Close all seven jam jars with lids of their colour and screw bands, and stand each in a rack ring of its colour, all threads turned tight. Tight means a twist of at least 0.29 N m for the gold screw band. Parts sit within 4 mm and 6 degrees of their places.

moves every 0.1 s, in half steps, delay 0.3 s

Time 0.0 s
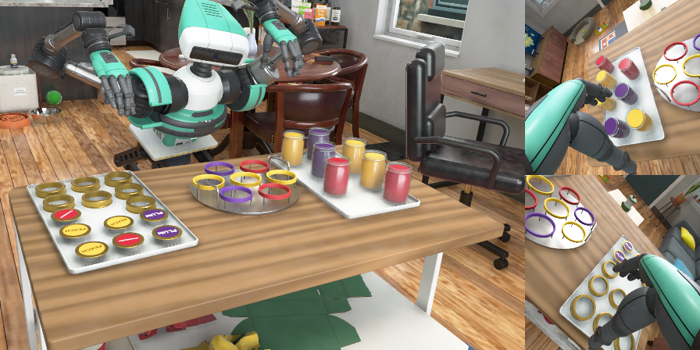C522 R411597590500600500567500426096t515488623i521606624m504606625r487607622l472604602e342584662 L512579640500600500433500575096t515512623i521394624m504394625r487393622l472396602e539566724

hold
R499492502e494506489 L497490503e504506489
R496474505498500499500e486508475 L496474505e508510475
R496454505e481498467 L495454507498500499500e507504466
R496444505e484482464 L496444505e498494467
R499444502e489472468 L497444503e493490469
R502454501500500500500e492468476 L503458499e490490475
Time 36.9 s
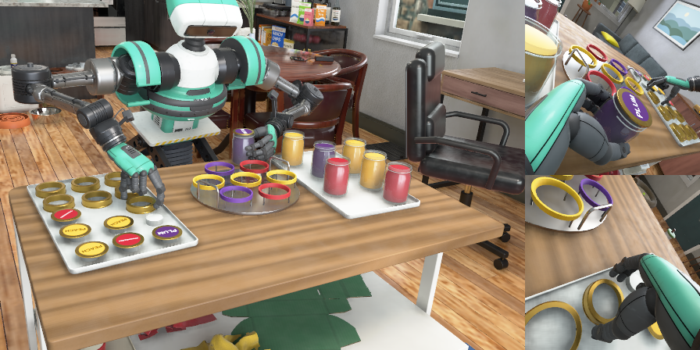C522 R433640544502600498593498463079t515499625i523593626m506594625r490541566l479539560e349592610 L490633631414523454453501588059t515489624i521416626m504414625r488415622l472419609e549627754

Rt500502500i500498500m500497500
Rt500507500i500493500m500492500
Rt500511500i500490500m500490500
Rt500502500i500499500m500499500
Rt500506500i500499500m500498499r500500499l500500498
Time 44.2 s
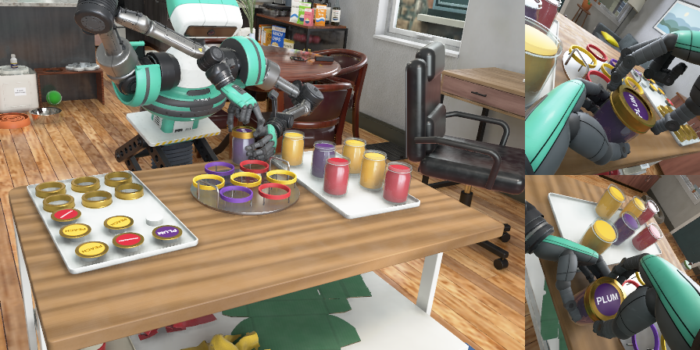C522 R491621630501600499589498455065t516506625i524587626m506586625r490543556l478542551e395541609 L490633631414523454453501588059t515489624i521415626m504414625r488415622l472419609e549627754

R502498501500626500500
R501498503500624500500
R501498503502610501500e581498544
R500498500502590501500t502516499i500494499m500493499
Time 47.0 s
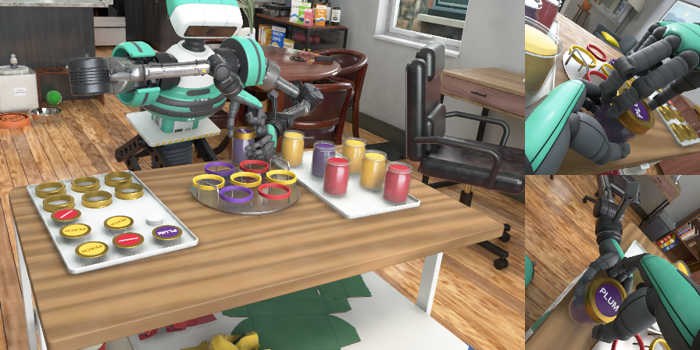C522 R491621630502600500573499568079t514500624i524593626m506594626r490540566l479539559e394579588 L490633631414523454453501588059t515489624i521415626m504414625r488415622l472419609e549627754

R502500504499378502500
R503500502499378502500e612488529
R502502501499378502500
R500500500497378501500e588462540 Lt502460489m501514498r501506499
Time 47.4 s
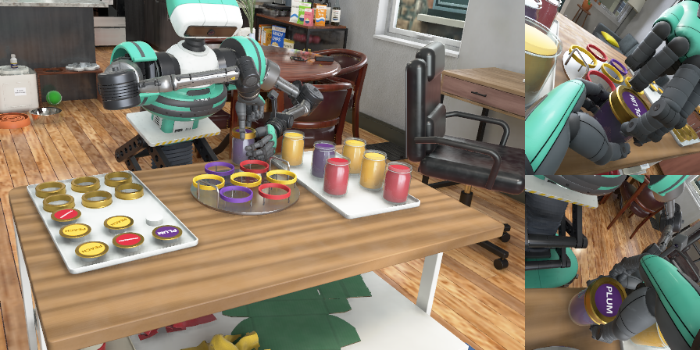C522 R491621630502600502497498600079t514500624i524593626m506594626r490540566l479539559e413586588 L490633631414523454453501588059t515489624i521415626m504414625r488415622l472419609e549627754

R500500500496378500500e574426547
R501498498494396501500t501505500i500496500m500495500e549412546
R498498499496430502500t501511500i500491500m500489500e530434535
R498500499497462501500t500512500i500490500m500488500
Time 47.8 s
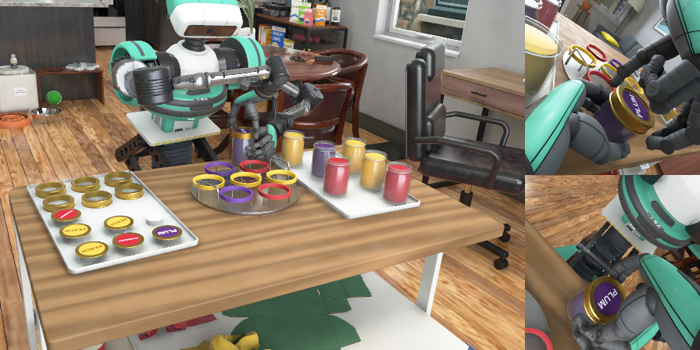C522 R491622631501600503423499564079t514500624i524593626m506594626r490540566l479539559e433584594 L490633631414522454453501588059t516489624i521416626m505414625r488415622l472419609e549627754

Rt500502500i500502500m501500500
Rt500505500i500501500m500500499r500500499
Rt500512500i499498500m500497499r500500497l500500497
Rt500516500i499494500m500493499
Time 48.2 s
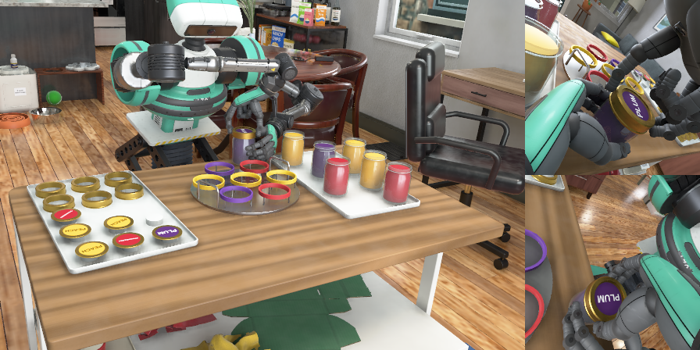C522 R491622631500600502403500524066t515505624i524587626m506587626r490540566l479539559e440571601 L490633632414523454453501588059t516489624i521415626m505414625r488415621l472419609e549627754

Rr500500497
Rt500516499i500492500m500491499r500500497l501501498
R499500502500502500500t501519499i500491500m500489499l501501498
R500498500500522500500t501523498i499489500m500488499r500500497l501501498e490494496
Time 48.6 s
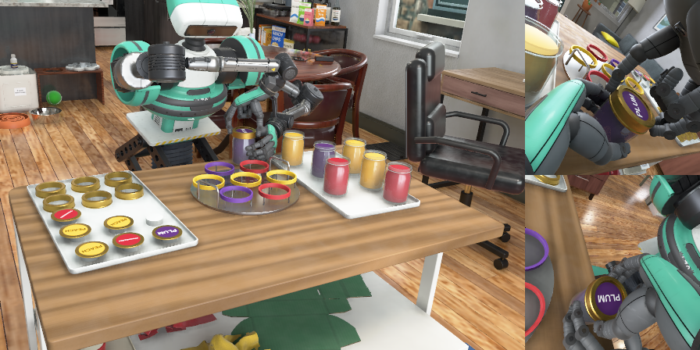C522 R492622630500600501403500524066t515507625i523588626m506588625r490540563l479540556e440571601 L490633632414523454453501588059t516489624i521415626m505414625r488415621l472419609e549627754

R502498501501550498500t501524497m500488498l500500498
R502498501501584498500r500501497l500500498e457496478
R500500500501608498500l500500498
R498500499500620500500e415494465
R498500499501624498500m500487498r500501498l500501499
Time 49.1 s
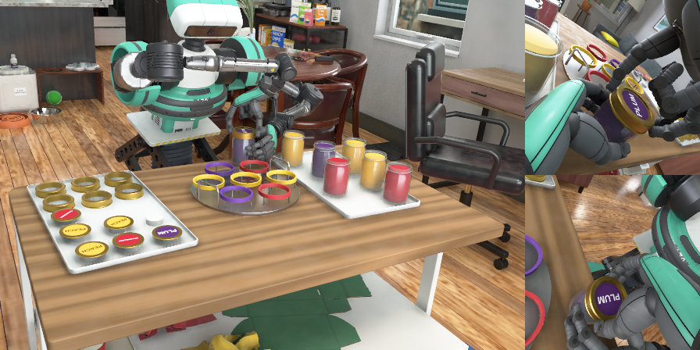C522 R492622630501600501408500539064t515507625i524587626m506587625r490540560l479541554e438571600 L490633632414522454453501588059t516489624i522415626m505414625r488415621l472419609e549627754

R498498499501624498500e392488472
R498500499501624498500e385482484
R500500500501624498500r499501499l500501499
R500500500501624498500e395466509
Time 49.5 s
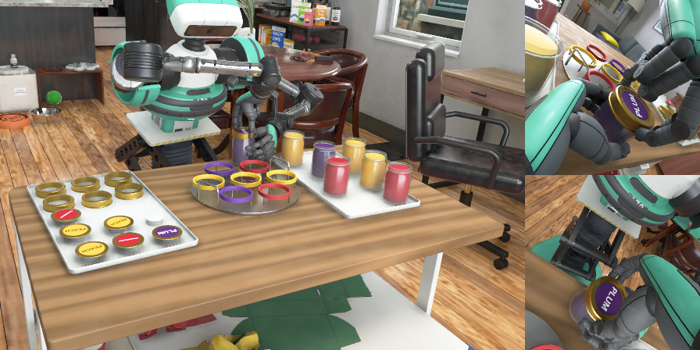C522 R492622630501600500463500593064t515508624i524587626m506587625r490541557l479541552e423570593 L490633631414523454453501588059t515489624i522415626m505414625r488415621l472419609e549627754

R500498500501620498500
R500498500501614498500e426432538
R502498501501598498500
R502496501499578497500
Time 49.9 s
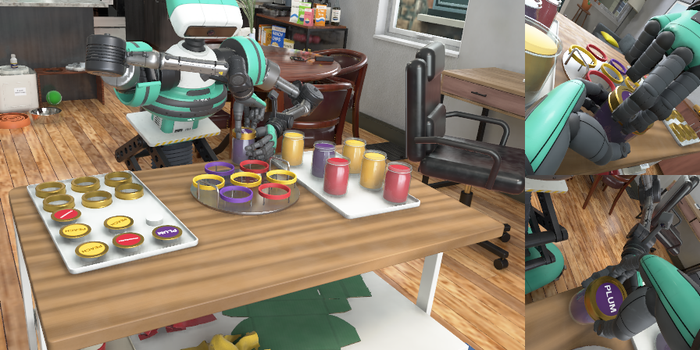C522 R492622630501600500547500588064t515507624i524587626m506587625r490542556l478542551e402566592 L490633631414522454453501588059t516489624i522415626m505414626r488415621l472419609e549627754

R500496500499566497500e492414564
R500498500501564498500e502422563
R500498500500564500500e506452542
R500498500502568501500t508523498m498487498r500501500e511478519
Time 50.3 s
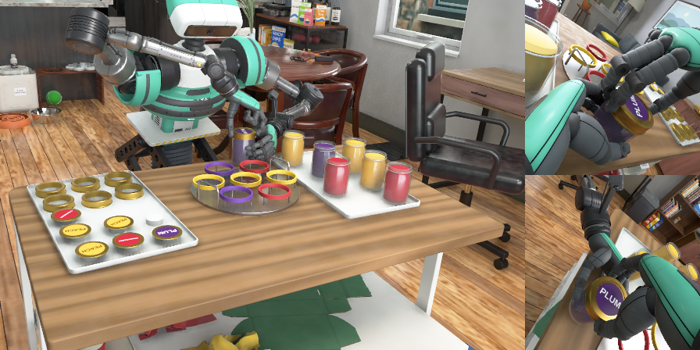C522 R492622630501600499592499538064t515507624i524587626m507587625r489542556l478542551e391552600 L490633631414522454453501588059t516489624i521415626m505414626r488415621l472419609e549627754

R500498500500570500500t512523498e518488509
R502498501500558500500t516523498i498489499e521492504
R501500503500484500500e497502498 L500500500500500500500t505459490i498522497m499514498
Rt518522498i498489499m500494499
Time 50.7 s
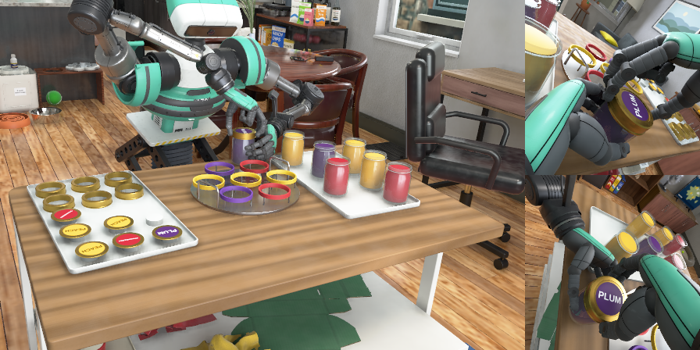C522 R491622630501600499600499496063t506509624i525587626m507586625r490543556l478542551e392542609 L490633632414522455454501589059t515489624i522415626m505414626r488414621l472419609e549626754

L499502497
R500502507
hold
R500502507502502501500t510525497i499487499 Lt507458490
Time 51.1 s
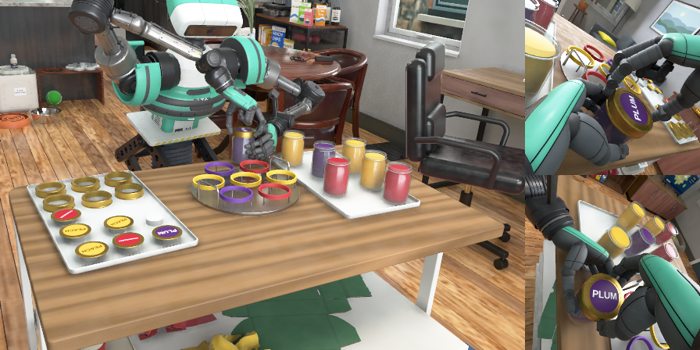C522 R491622629501600499600498491059t513509624i523587625m505581624r490543556l478542551e392541609 L490632632413522455455502589059t513490624i521417626m505415626r488415621l472419609e550625754

R500502507503510499500m500495500e504502498
R500502507503518499500e504506493
R500502507501522498500e506510490
R500502507500522500500e508508491 Lt508458489r500506500
